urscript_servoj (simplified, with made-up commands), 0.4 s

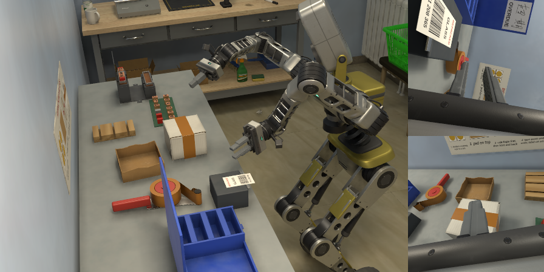R joints 138 80 -121 121 71 -41 37, 515 -294 253, 88 26 -39, 28 -96 0, 0. L joints 133 -4 -138 120 -130 88 -127, 501 84 149, 94 29 -19, 21 -2 98, 26. Torso joints 280. Base. Camera 1065 1408 1096, -28 -81 -52, -93 36 -6
right: servoj([2.4088, 1.4046, -2.1092, 2.1078, 1.2344, -0.7070, 0.6397])
right: rq_move(255)
left: servoj([2.3182, -0.0644, -2.4056, 2.0972, -2.2759, 1.5286, -2.2202])
left: rq_move(195)
set_torso([0.280])
set_base([0.000, 0.000, 0.0000])

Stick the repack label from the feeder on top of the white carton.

right: servoj([2.4068, 1.4019, -2.1104, 2.1043, 1.2358, -0.7042, 0.6387])
left: servoj([2.3166, -0.0651, -2.4057, 2.0921, -2.2744, 1.5258, -2.2234])
set_base([-0.062, -0.002, 0.0656])
